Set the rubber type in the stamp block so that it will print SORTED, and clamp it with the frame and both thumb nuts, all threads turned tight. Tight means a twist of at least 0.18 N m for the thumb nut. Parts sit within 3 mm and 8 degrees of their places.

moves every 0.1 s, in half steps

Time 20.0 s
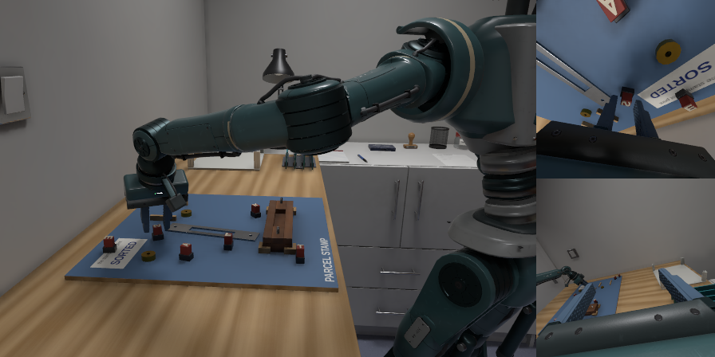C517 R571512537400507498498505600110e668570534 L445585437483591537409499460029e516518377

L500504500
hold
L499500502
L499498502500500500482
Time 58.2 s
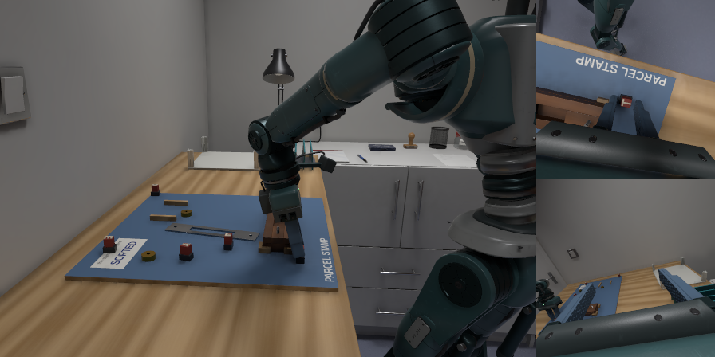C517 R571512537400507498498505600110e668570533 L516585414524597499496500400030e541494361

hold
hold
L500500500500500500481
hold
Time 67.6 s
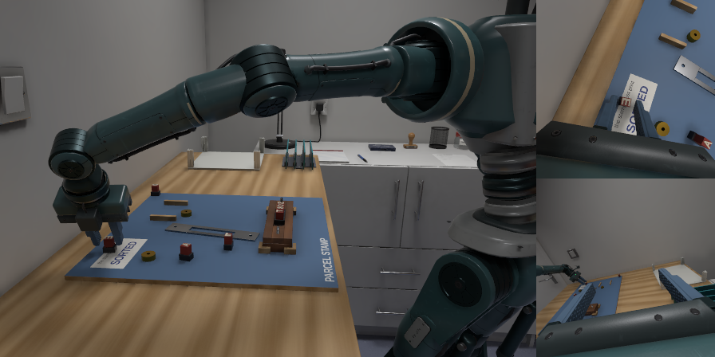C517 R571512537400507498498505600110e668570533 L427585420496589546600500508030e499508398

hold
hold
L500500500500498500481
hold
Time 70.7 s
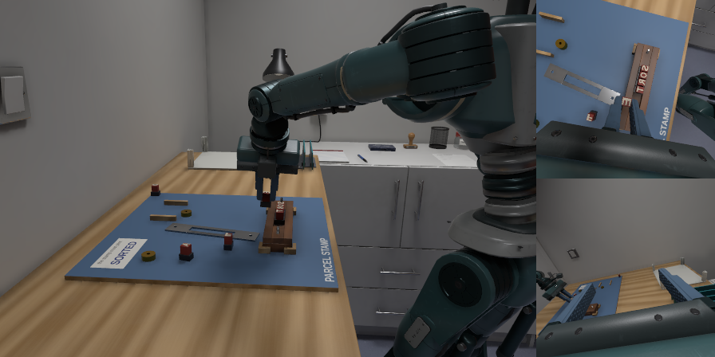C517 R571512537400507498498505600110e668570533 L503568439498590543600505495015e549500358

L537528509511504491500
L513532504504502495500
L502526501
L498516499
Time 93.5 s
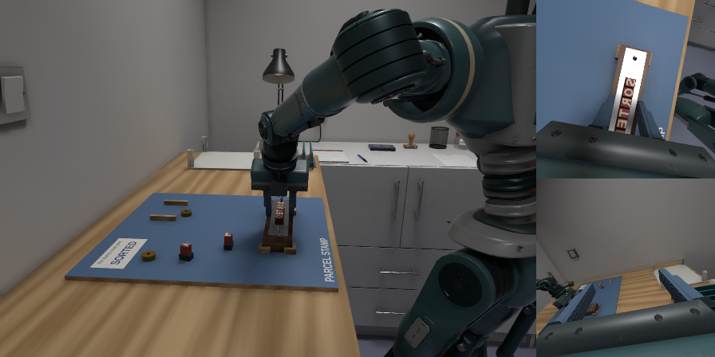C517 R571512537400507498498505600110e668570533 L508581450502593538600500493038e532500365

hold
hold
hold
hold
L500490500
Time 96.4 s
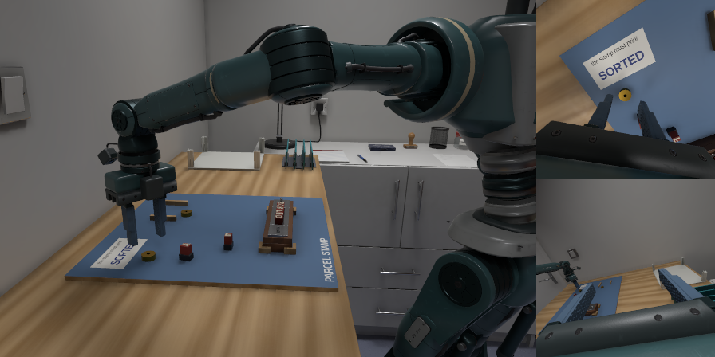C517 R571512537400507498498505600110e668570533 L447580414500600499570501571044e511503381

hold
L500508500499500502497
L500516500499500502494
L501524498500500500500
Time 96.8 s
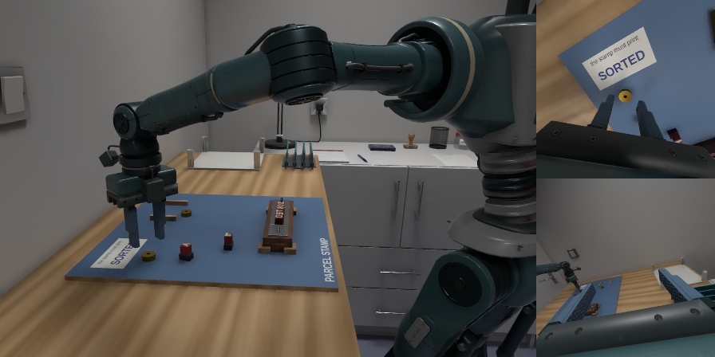C517 R571512537400507498498505600110e668570533 L447582414499600499570501571038e511503381

L501530498
L500532500
L500526500
L500518500
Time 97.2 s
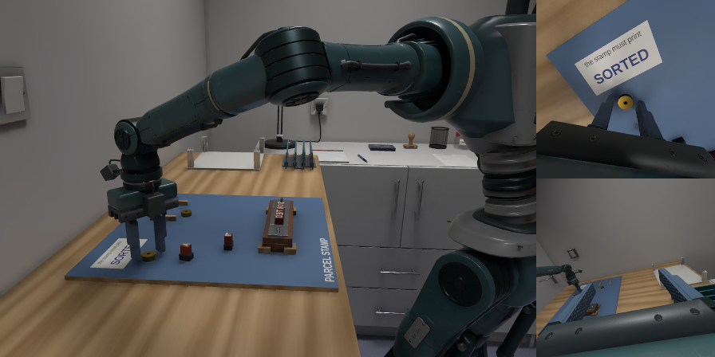C517 R571512537400507498498505600110e668570533 L447587414500600499570501571038e509503383

L500510500
hold
hold
L500500500500500500482
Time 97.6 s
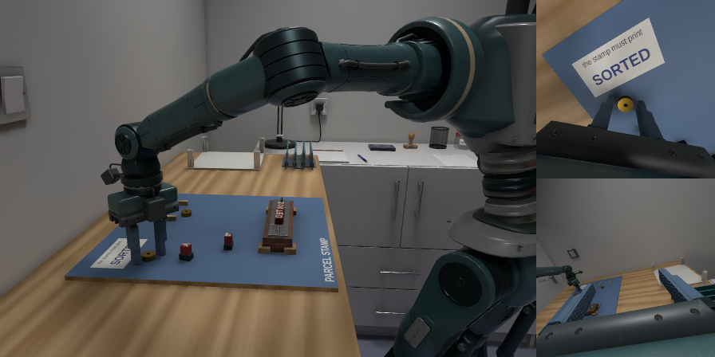C517 R571512537400507498498505600110e668570533 L447589414499600499570501571038e509503383

hold
hold
hold
hold
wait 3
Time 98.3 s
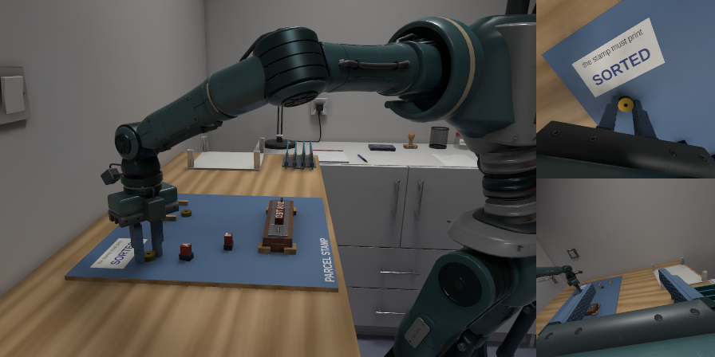C517 R571512537400507498498505600110e668570533 L447589414499600499570501571025e509503383

L500488500
L500474500
L500458500
L504448501
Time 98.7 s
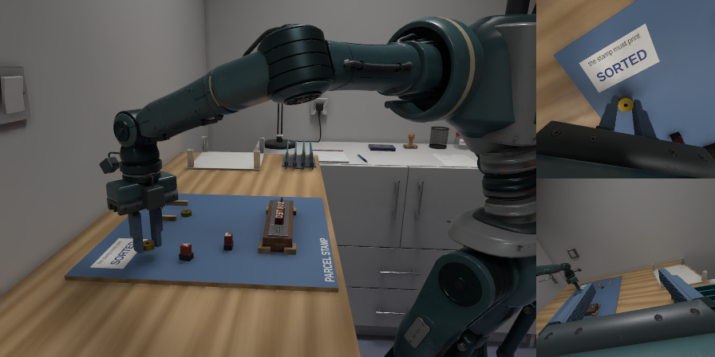C517 R571512537400507498498505600110e668570533 L447582414499600499570501571025e510502382

L514448502499496504500
L528456505500488508500e534494467
L547470511500480515500e547490458
L565480514500474519500e556486455
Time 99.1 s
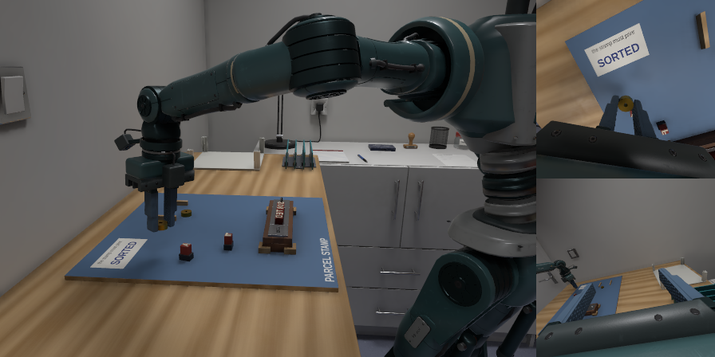C517 R571512537400507498498505600110e668570533 L455574416490600498561507579025e517500375

L572484516500472519500e560486456
L574484517502470521500
L574484517502470520500
L574486517503472518500
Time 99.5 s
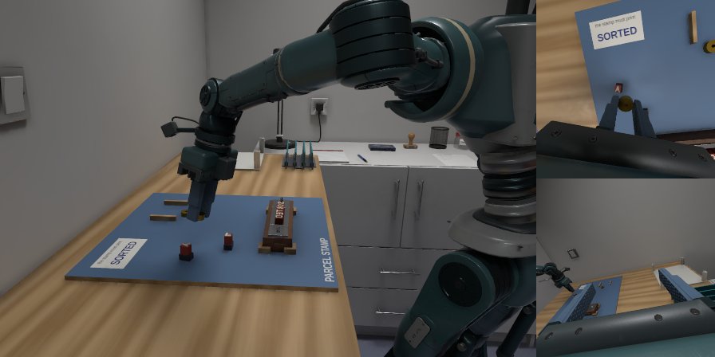C517 R571512537400507498498505600110e668570533 L472570419475597496541514590025e530496366

L572494516506472508500
L572504516508470496500e525504487
L572510516509470486500
L572512518510472480500
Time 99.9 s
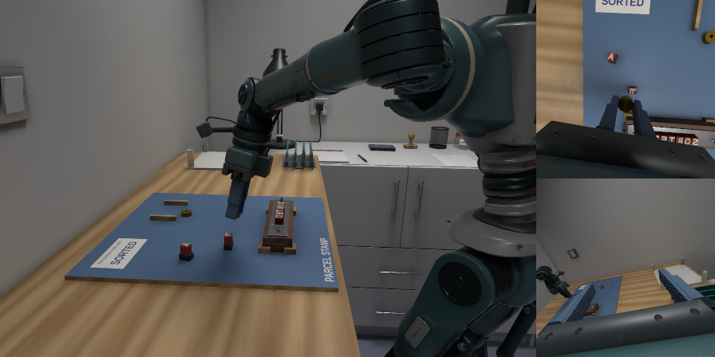C517 R571512537400507498498505600110e668570533 L488571423479598497520507598025e536496363

L574514517509472478500
L572514516507472479500e504508499
L567514515504474480500
L557516514505476483500
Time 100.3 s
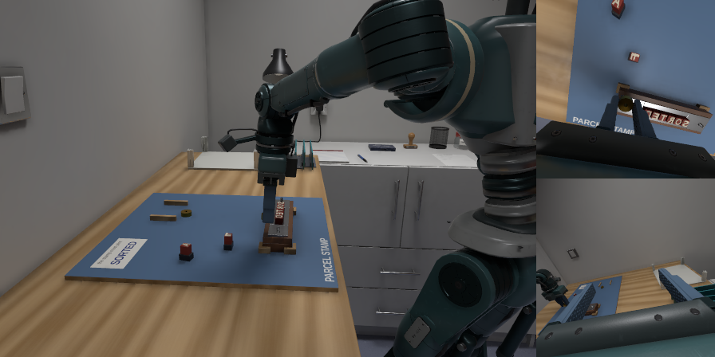C517 R571512537400507498498505600110e668570533 L502574426493600499502501600025e538497362

L537514509504484489500
L518512503502494494500
hold
L500502500
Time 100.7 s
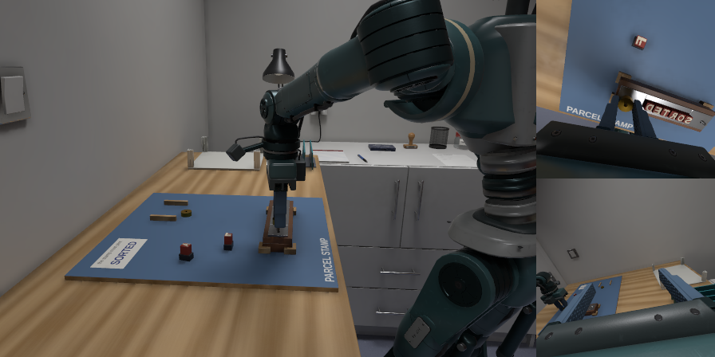C517 R571512537400507498498505600110e668570533 L507576427499600501495499600025e538497362

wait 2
L498502499
L497504501
L497506501
L500506500
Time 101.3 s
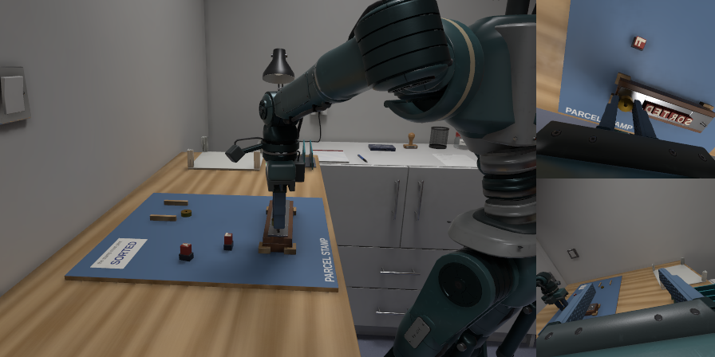C517 R571512537400507498498505600110e668570533 L506577427499600500495499600025e537497362

L500508500
L500508500
L500508500
L500508500
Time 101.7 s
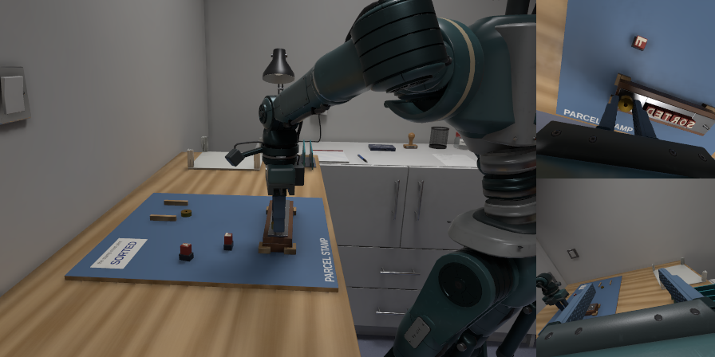C517 R571512537400507498498505600110e668570533 L506579427499600501495499600025e536497363

L500508500
L500506500
L500500500
hold
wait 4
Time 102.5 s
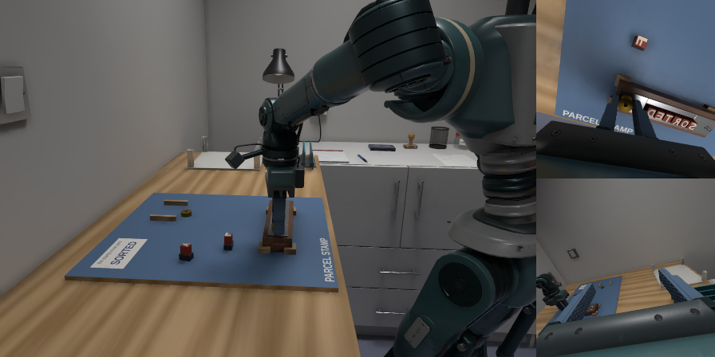C517 R571512537400507498498505600110e668570533 L507580427499600500495499600025e536497363

L500500500500546500500
L500500500500592500500
L500500500500608500500e494488506
L499500502500610500500
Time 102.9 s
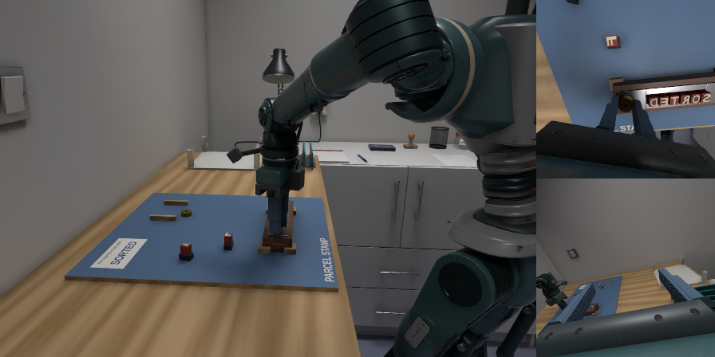C517 R571512537400507498498505600110e668570533 L507580427499600500548500588025e535494364

L499500502500610500500e495488503
L499500502500610500500
L499500502500608500500e494490505
L499500502499610502500
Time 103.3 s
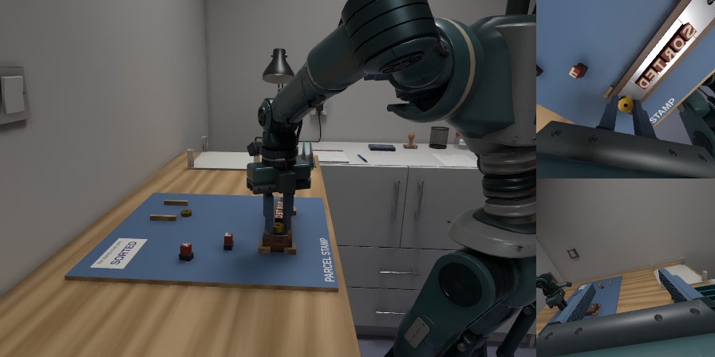C517 R571512537400507498498505600110e668570533 L506580427500600500597500524025e534491365

L501500503499610502500e497492503
L501500503500610500500
L501500503500610500500
L499500502500610500500e494488506
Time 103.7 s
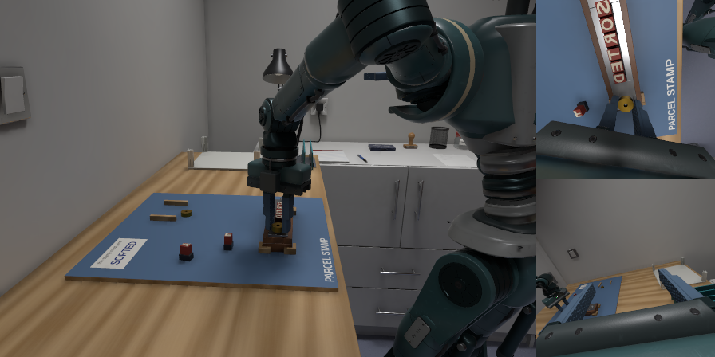C517 R571512537400507498498505600110e668570533 L506580427499600500582501443025e533488366

L499500502500610500500
L501500503500610500500e497492503
L501500503500608500500
L502500501500610500500
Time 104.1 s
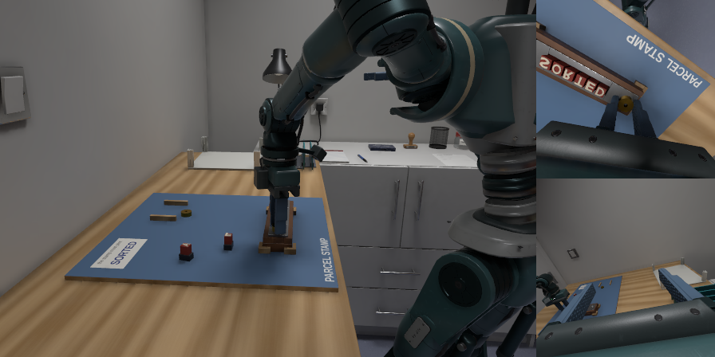C517 R571512537400507498498505600110e668570533 L506580427499600500524500403025e532486367

L500500500500610500500e496492507
L500500500500610500500
L500500500500610500500e496494507
L500500500498602499500
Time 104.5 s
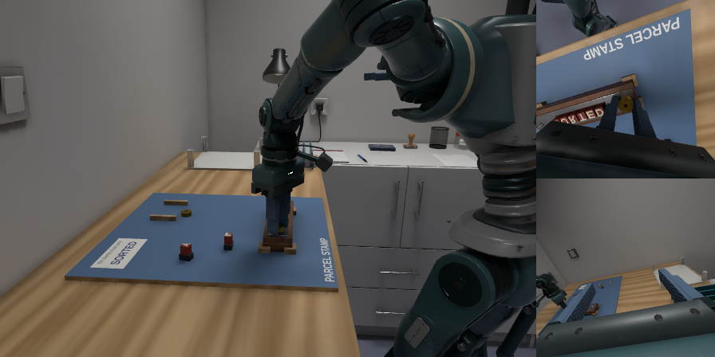C517 R571512537400507498498505600110e668570533 L506580427499600501435500424025e531484368

L500500500500564500500
hold
hold
hold
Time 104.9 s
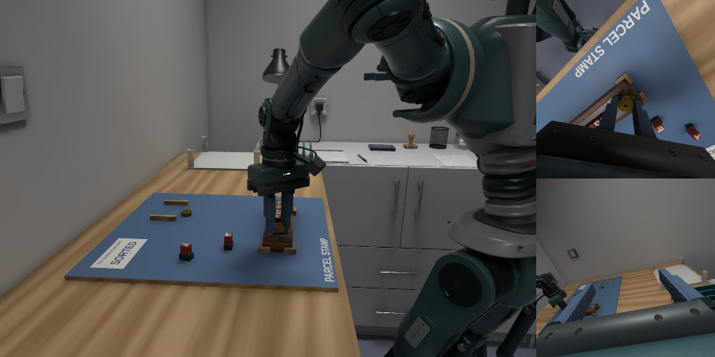C517 R571512537400507498498505600110e668570533 L507580427499600501417500445025e531483369

L500500500500500500510
L500500500500500500507
hold
hold
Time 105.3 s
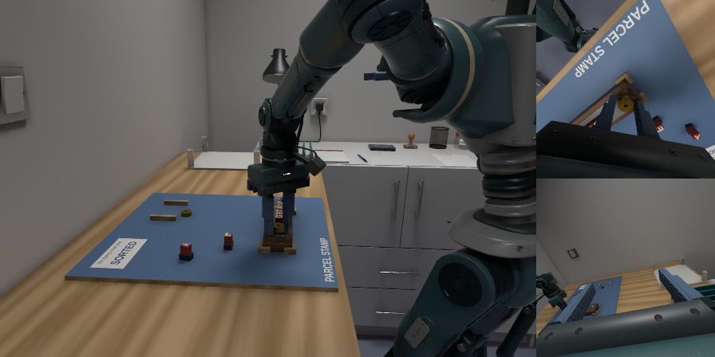C517 R571512537400507498498505600110e668570533 L507580427499600501416500445032e531483369

L500500500500476500500
L500500500500432500500e504510493
L500500500500400500500
L500500500500392500500e504512495
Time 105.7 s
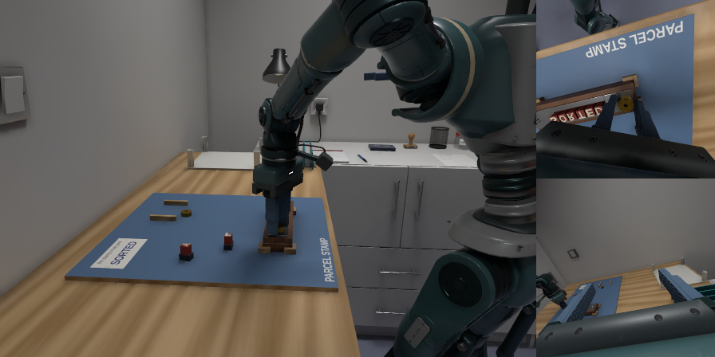C517 R571512537400507498498505600110e668570533 L506580427499600501458500409032e531484368

L500502500500390500500
L500500500500392500500e504512495
L501500498501390498500
L500500500500390500500e504512493
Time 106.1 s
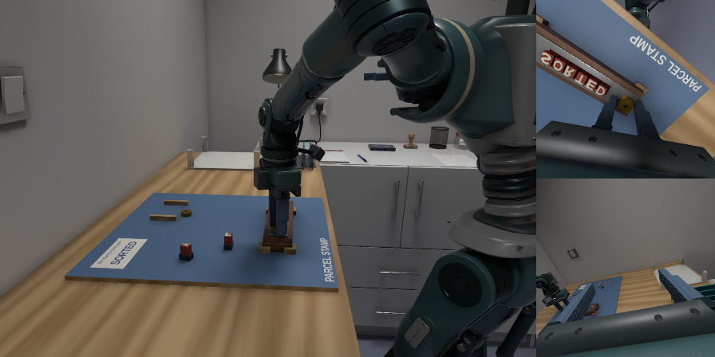C517 R571512537400507498498505600110e668570533 L506580427499600500539501408032e532487367

L500500500500392500500
L500500500500392500500e504512495
L500500500500390500500
L500500500502392501500e509514492
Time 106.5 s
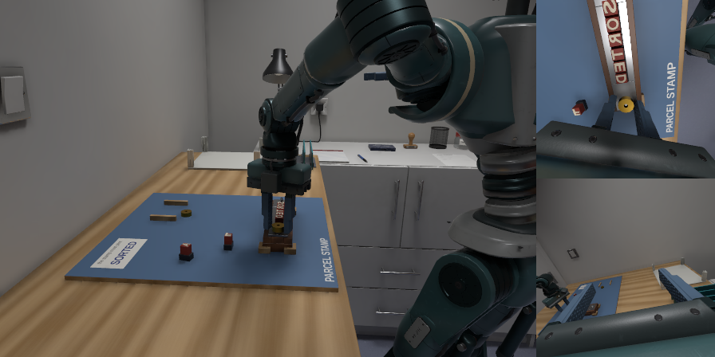C517 R571512537400507498498505600110e668570533 L506580427499600500590501457032e533489366

L501500498500392500500
L500500500500390500500e504514495
L499500502500392500500
L500500500500390500500e503514497
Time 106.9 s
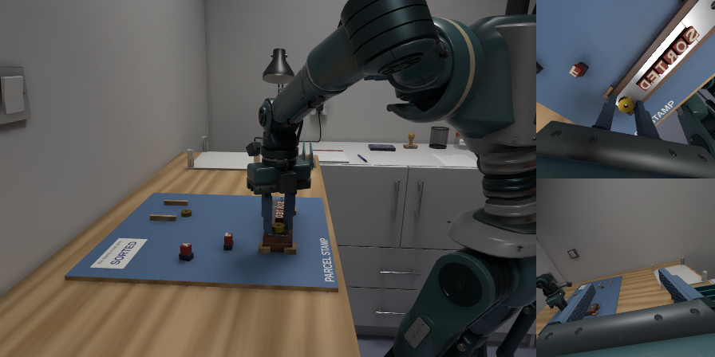C517 R571512537400507498498505600110e668570533 L506580427499600500588501547032e534492365

L500500500500390500500
L500500500502392501500e508514494
L500500500500390500500
L500500500500392500500e506518494
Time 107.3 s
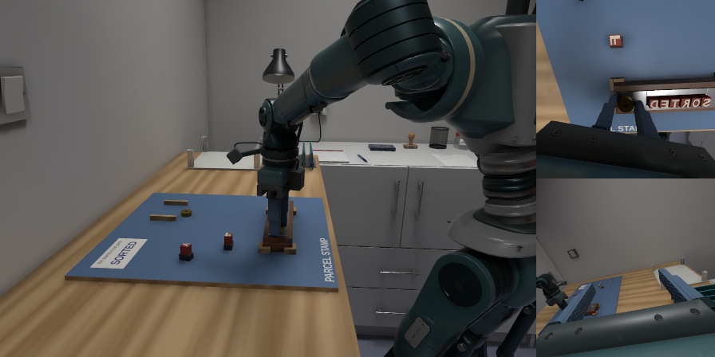C517 R571512537400507498498505600110e668570533 L506580427499600500524500597032e535495364

L500500500500394500500
L502500501500392500500e506512494
L502500501500392500500
L500500500500390500500e506518495
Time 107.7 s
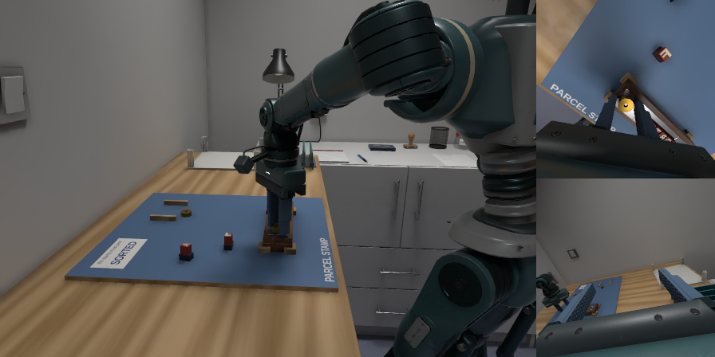C517 R571512537400507498498505600110e668570533 L507580427499600500454499589032e536498363

L498500499501392498500
L500500500501392498500e506516495
L500500500500390500500
L500500500500390500500e508516494
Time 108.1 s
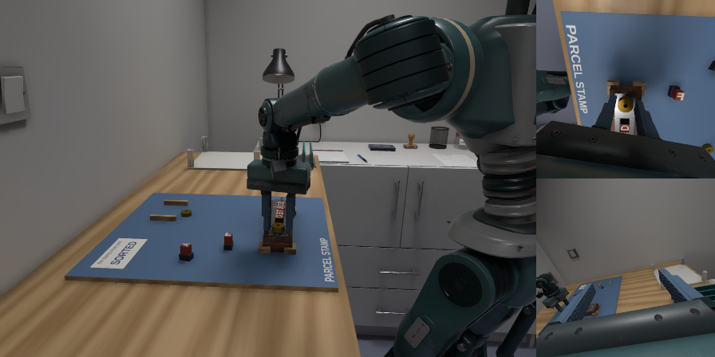C517 R571512537400507498498505600110e668570533 L506580427499600500401499516032e537502362

L500500500500414500500
L500500500500460500500
L500500500500490500500
hold
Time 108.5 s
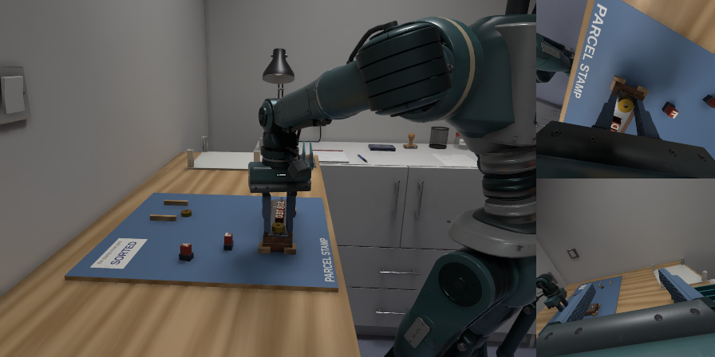C517 R571512537400507498498505600110e668570533 L507580427499600500401499487032e538503362

L500500500500502500489
hold
hold
hold
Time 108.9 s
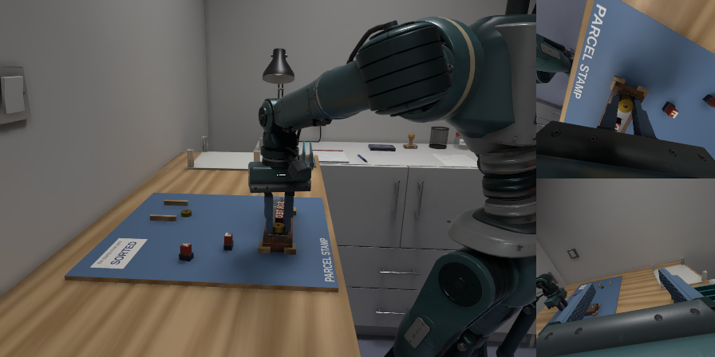C517 R571512537400507498498505600110e668570533 L507580427499600500401499488023e538503362

L500500500500524500500
L500500500500568500500e497492501
L500500500500598500500
L500500500500608500500e494490505
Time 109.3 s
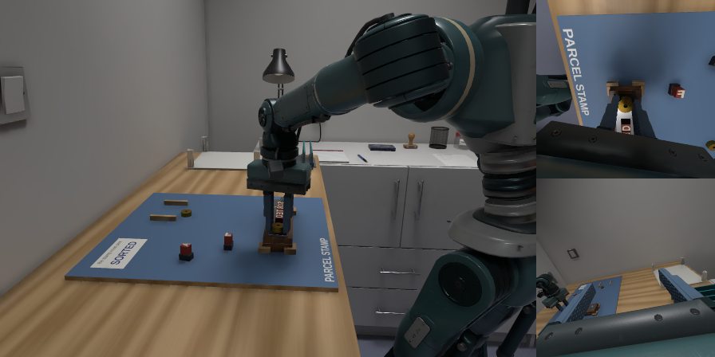C517 R571512537400507498498505600110e668570533 L506580427499600500409499541023e537501362

L500500500500610500500
L500500500500610500500
L500500500499608502500e494484505
L502500501499610502500
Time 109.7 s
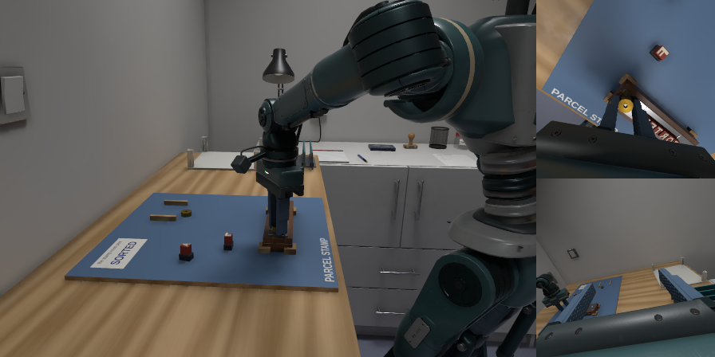C517 R571512537400507498498505600110e668570533 L506580427499600500469499595023e536498363

L502500501500610500500e497488501
L500500500500610500500
L500500500500610500500
L500500500500610500500e494490506
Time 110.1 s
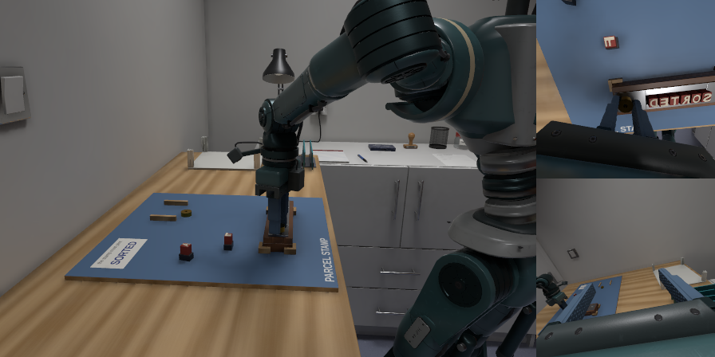C517 R571512537400507498498505600110e668570533 L506580427499600500550500586023e535494364

L500500500500608500500
L500500500500608500500
L500500500500610500500e494488506
L500500500500608500500
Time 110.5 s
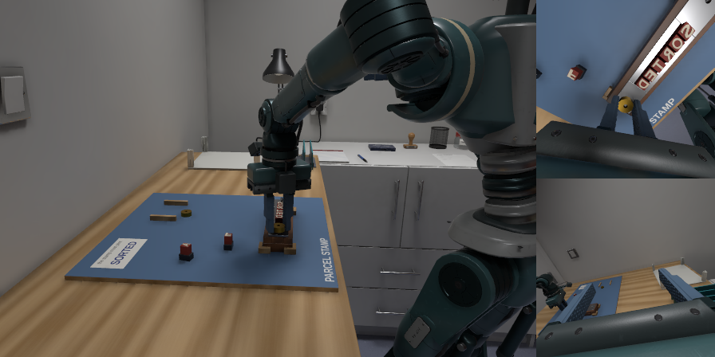C517 R571512537400507498498505600110e668570533 L507580427500600501598500522023e534492365

L499500497499610502500e499490502
L498500499499610502500
L498500499500608500500
L498500499500610500500e497490503
